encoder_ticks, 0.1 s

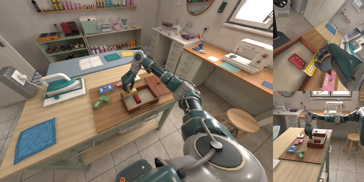R joints 56 43 -44 80 99 -96 -71, 536 -179 95, -3 2 -100, -21 98 3, 6, tips 15 35 124, 24 57 126, 6 56 125, -10 43 56, -22 42 51. Torso joints 730. Base. Head -26 48. Camera 125 -38 569, 60 -29 -75, -43 -90 0
2683,2537,1546,2961,3180,961,1239,6,15,35,124,24,57,126,6,56,125,-10,43,56,-22,42,51,730,0,0,2048,1756,2597

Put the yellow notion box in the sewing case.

2681,2533,1544,2954,3176,965,1233,0,16,45,121,22,50,124,6,52,123,-10,44,56,-21,41,52,730,0,0,2048,1756,2597
